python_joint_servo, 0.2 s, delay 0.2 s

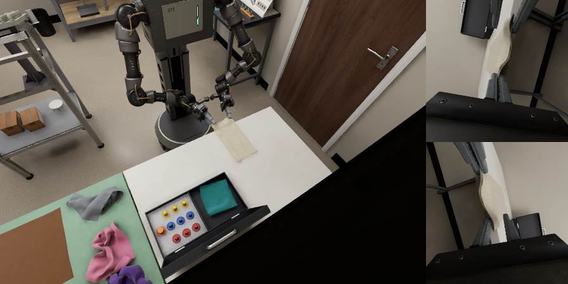R joints 25 19 -87 95 58 -27 -62, 535 -33 854, 93 31 -17, 18 0 98, 28. L joints 35 24 -106 95 70 -32 -54, 531 78 847, 94 -30 -17, -18 0 -98, 3. Torso joints 789. Base. Camera 1177 -446 1835, -46 30 -84, 49 87 5
right.servo_j([0.440, 0.327, -1.522, 1.651, 1.006, -0.476, -1.087])
right.gripper.move(0.028)
left.servo_j([0.617, 0.416, -1.847, 1.666, 1.213, -0.562, -0.936])
left.gripper.move(0.003)
torso.move(0.789)
base.move(0.000, 0.000, 0.000)

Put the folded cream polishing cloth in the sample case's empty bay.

right.servo_j([0.435, 0.328, -1.523, 1.660, 1.014, -0.476, -1.099])
left.gripper.move(0.000)
